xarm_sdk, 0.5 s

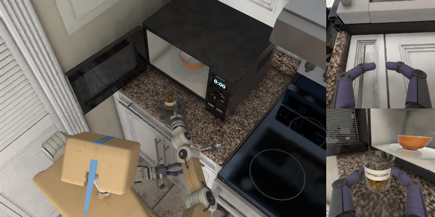R 553 200 957, 61 78 -16, 79 -61 0, 56, tips 0 -42 146, 0 31 146. L 413 -9 737, 77 -64 0, 0 0 -100, 20, tips 0 19 130, 0 -18 130. Camera -84 -377 2183, 39 39 -83, 66 -75 -4
right.set_servo_cartesian([552.8, 199.9, 956.9, 179.4, -81.0, 52.7])
right.set_gripper_position(379)
right.move_thumb(0.0, -42.2, 145.8)
right.move_index(0.0, 30.7, 146.0)
left.set_servo_cartesian([413.1, -8.7, 736.8, -90.0, -0.1, -130.0])
left.set_gripper_position(136)
left.move_thumb(0.0, 18.9, 130.0)
left.move_index(0.0, -17.8, 130.2)

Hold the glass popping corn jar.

right.set_servo_cartesian([552.7, 200.0, 1007.5, 179.1, -81.1, 53.0])
right.set_gripper_position(278)
right.move_thumb(0.0, -21.3, 142.6)
right.move_index(0.0, 2.4, 137.6)
left.set_servo_cartesian([413.2, -8.8, 785.7, -90.0, -0.1, -129.9])
left.set_gripper_position(134)
left.move_thumb(0.0, 18.9, 130.1)
left.move_index(0.0, -17.4, 130.5)
